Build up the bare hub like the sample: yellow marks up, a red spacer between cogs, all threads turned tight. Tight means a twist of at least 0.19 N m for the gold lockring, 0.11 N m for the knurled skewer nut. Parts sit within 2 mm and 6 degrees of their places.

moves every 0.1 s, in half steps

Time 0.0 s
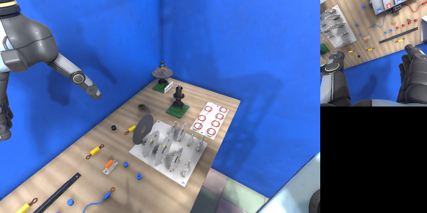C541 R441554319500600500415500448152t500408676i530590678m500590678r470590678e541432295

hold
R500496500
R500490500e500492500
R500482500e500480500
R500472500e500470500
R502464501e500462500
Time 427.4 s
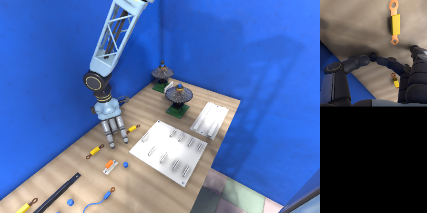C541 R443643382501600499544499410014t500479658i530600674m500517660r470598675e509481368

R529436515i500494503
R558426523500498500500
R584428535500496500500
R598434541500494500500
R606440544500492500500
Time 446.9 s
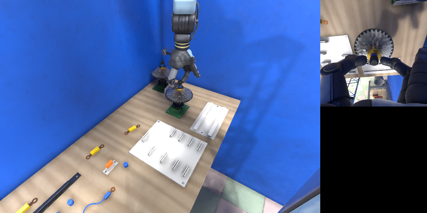C541 R522606416500600500559500581031t500472658i530618663m500526660r470617664e520433364

R502500501499392502500
R502500499498392499500r500505496
R501500498498392499500r500506495
R498500499500392500500
R502500501499392502500r500505496
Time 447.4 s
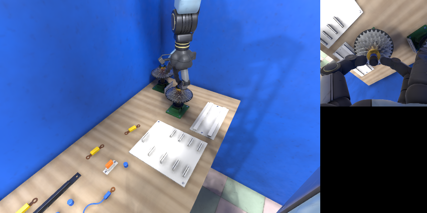C541 R522606416500600500465500594031t500472658i530619662m500526660r470619662e533431369

R502500499499390502500r500505496
R500500500500390500500r500505496
R498500499500392500500r500503497
R498500499498392499500
R502500501498392499500
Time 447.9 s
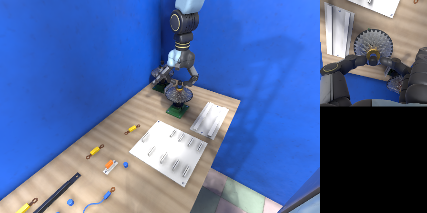C541 R523606416500600500402500522031t500472658i530619662m500526660r470624658e545431374

R502500501499392502500
R500500500499392502500e548506514
R500500500500392500500
R500500500500392500500
R501500498500392500500
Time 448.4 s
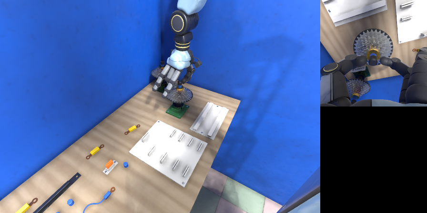C541 R523606416500600500428500431031t500472658i530619662m500526660r470624657e557433377

R502500501499392502500
R500500500499392502500
R500500500499394502500
R498500499500398500500
R501500498500400500500
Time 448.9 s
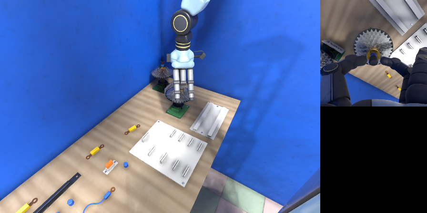C541 R523606416500600500515500401031t500472658i530619662m500526660r470624657e572438381

R498500499500408500500
R500500500499426502500
R500500500499450502500
hold
R500500500502494501500
